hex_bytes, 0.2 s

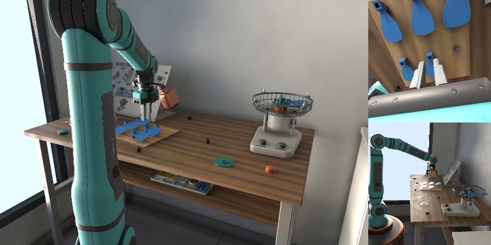R -165 360 1148, -5 100 4, 60 0 80, 18. Base. Camera 441, 0 32 95, 100 0 0

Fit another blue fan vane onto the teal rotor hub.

7E78128DC800800800C90800800800
